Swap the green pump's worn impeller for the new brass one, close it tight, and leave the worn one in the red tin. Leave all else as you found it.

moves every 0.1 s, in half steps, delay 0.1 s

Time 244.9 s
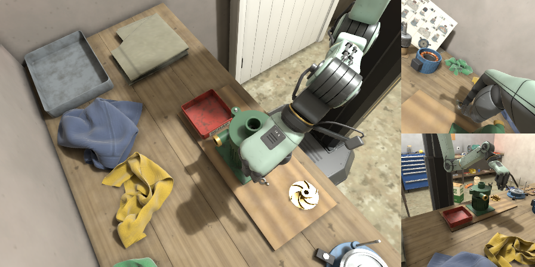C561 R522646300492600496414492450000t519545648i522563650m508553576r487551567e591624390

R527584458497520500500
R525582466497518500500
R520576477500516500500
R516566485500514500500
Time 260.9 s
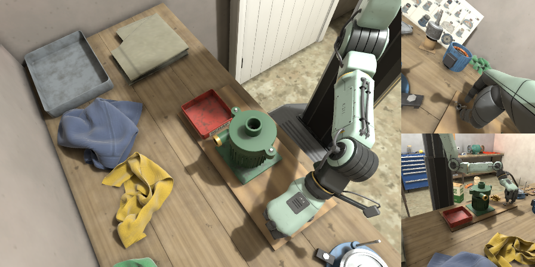C561 R537674277493600495416491446011t519533648i521575650m508552582r486551573e593622381

R495456526484520501500t500489500i498510500m500500503r501498505
R494446538478530503500t500489500i499510500r500498504
R494438545472536504500t500489500i499511500
R494434551469538504500t500489500i500511500m500500503
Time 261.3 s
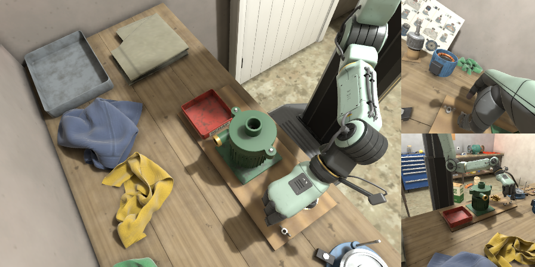C561 R536664283490598483408484464031t519520648i520588650m508552586r486548579e595624387

R495434554469540504500t500490500i500510500m500501504r500500501
R494436555469540504500
R492440557469540504500t500498500
R492442557469540504500t500501500
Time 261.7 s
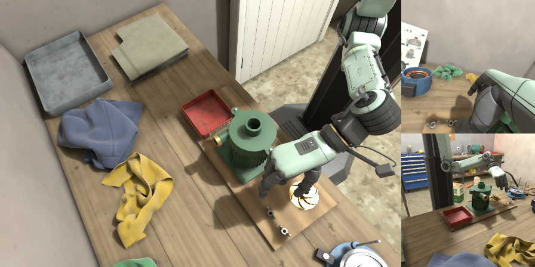C561 R534649294479591465403477497047t519510649i519600650m508553590r486548580e599626399

R493444560470540503500t500502500
R493448565470542503500
R493454570469542504500
R490464573469540504500
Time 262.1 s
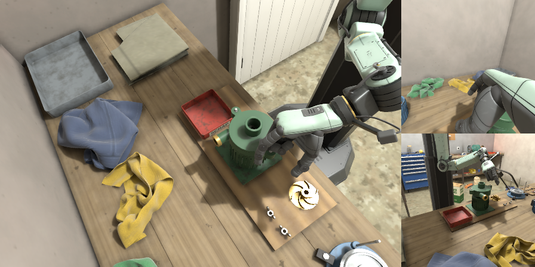C561 R532637308464581453408478532046t519511648i519600650m508553590r486548580e601626407

R489474577469540504500
R491484581469542504500
R493492580471540506500
R493498570475536504500
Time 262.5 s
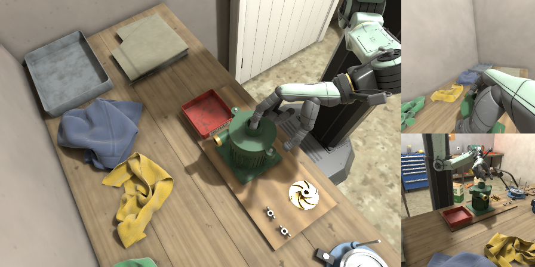C561 R529631323449569448421486559046t519511648i519600650m508553590r486548580e604626416

R493502560478530503500
R493502542483522502500
R495500526490516500500
R498500513
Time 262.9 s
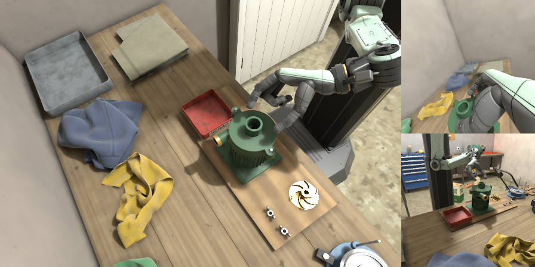C561 R527630336436558450437496577046t519511648i519600650m508553590r486548580e606625423

R499500504
hold
hold
R496508495499500502500t500503500i500499500
R490518490t500506500i500495500
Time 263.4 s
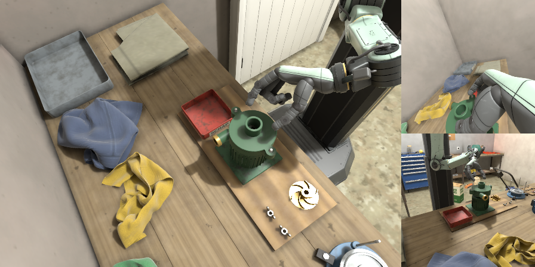C561 R527630338435558451439497579046t519511648i519600650m508553590r486548580e606625423

R484526485
R480530483502500501500t500505500i500495500
R485526486t500504500i500495500
R490516493t500504500i500495500
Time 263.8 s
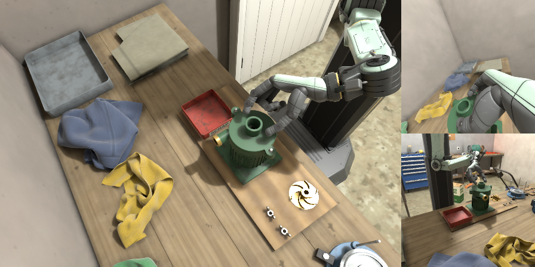C561 R524635335434557451439497579038t519517649i519595650m508553590r486548580e605625421

R495508496t500504500i500495500
Rt500504500i500495500
Ri500495500
Rt500504500i500495500
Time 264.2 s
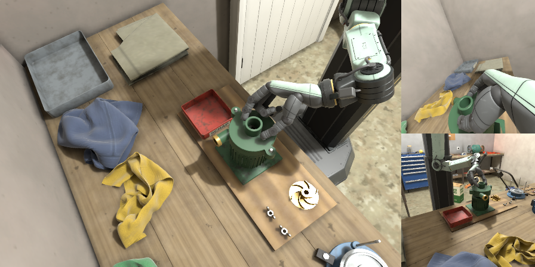C561 R522638334434557451439496579030t519522649i520589650m508553590r486548580e605625420

Rt501504500i500498500
Rt501504500i500499500
Rt500504500
Rt500504500
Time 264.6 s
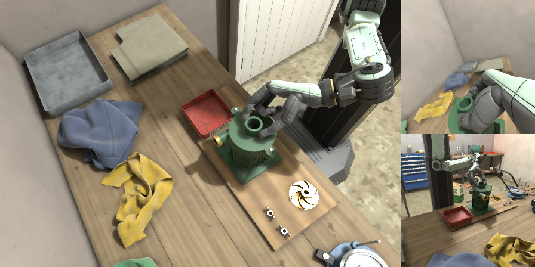C561 R522638334434557451439496579024t520526649i520587650m508553590r486548580e605625420

Rt500499500i500498499
Rt501514497i502482496m500500498r500500498
Rt503530491i505467490m500499496r500500496
Rt505542484i508457483
Rm500500496r500500496
Ri508458483m500500496r500500497
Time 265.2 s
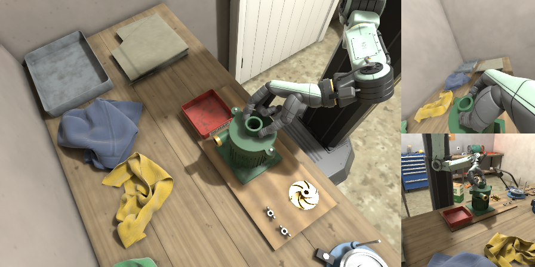C561 R522638334434557451438496579020t519529648i520584650m508552587r486548576e605625420

Rm500500496r500500497
Rm500500496r500501497
hold
Rm500500496r500501497
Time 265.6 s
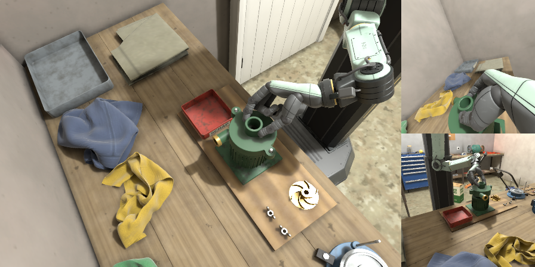C561 R522638334434557451438496579020t520530648i520584650m508552582r486548573e605625420

hold
R500498500m500500497r500501497
R500488500
R502476501m500501498r500501498
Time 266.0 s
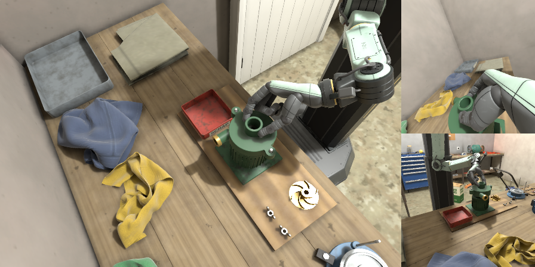C561 R522638334434557451438496579020t520530648i520585650m508552578r486550569e605625420

R502460501
R500452500499500502500
R494456488
R483470472499498502500
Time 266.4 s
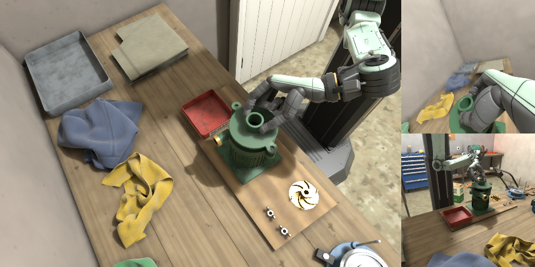C561 R522631334434558451438496579020t518530648i520584650m508553576r486551568e605625418

R470484447500494500500
R463494427500492500500
R463504412499492502500
R465516406499492502500
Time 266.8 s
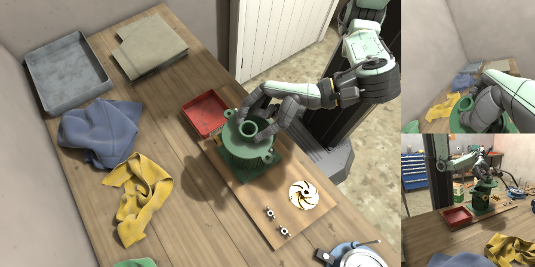C561 R516628322436558449436497576020t518530648i520584650m508553576r486551567e602626407

R471528406500490500500
R477538408500490500500
R483548412499490502500
R485558416499488502500t508541484m500501500r500501500
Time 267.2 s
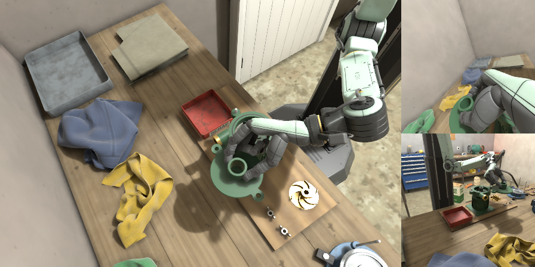C561 R510633304439557445431496573020t518530648i520584650m508553576r486551567e596624392

R485570426498488499500
R485578436498490499500
R480582453500490500500
R478582466500490500500
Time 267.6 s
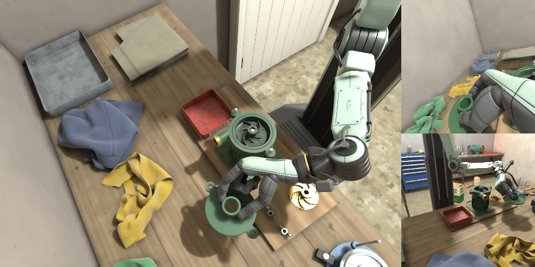C561 R505650284443557440426496567021t519530648i520584650m508554576r486552567e592622381

R480576480498492499500
R486568492498494499500
R493556500500494500500
R498544503
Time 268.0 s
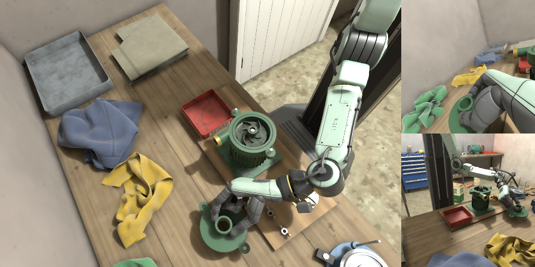C561 R501666278446557437422496563021t519530648i520584650m508554576r486552567e588619374

R500530503500498500500
R502518504
R503506502
R502500501
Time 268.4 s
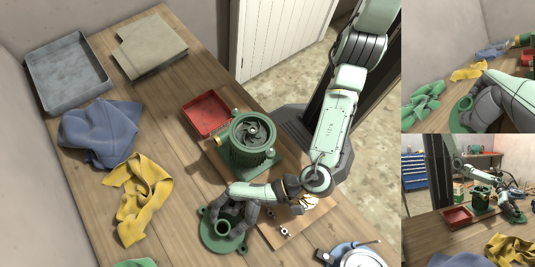C561 R500676278448557436421496561021t519530648i520584650m508554576r486552567e587619373

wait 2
R502500501t504532489i505468489
Rt501511498i501489498
Rt500499500i500501500
R499498502
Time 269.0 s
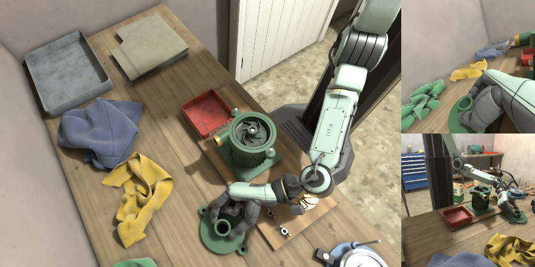C561 R500676278448557436421496561022t520529649i520585650m508554576r486552567e587618372

R500488500
R500474503501500498500t500500499i500500499
R502452507502500497500t500498500i500502500
R506434512506500495500t500493500i500506500m500499504r500499503
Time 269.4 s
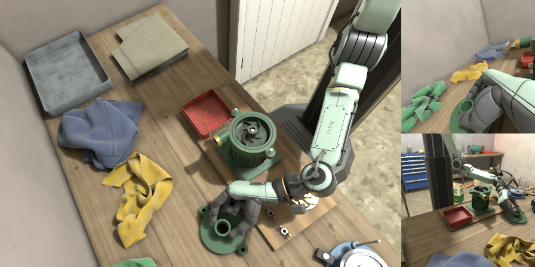C561 R500672279449558436421496561024t520527648i519586649m508554576r486552567e587619374

R510424523508502493500t500494500i500505500m500498508r500499506
R515420534508502493500t500497500i500502500m500498509r500499506
R519418544510504493500i500498500m500499508r500499507
R522420557512504491500t500501500m500500506r500499506
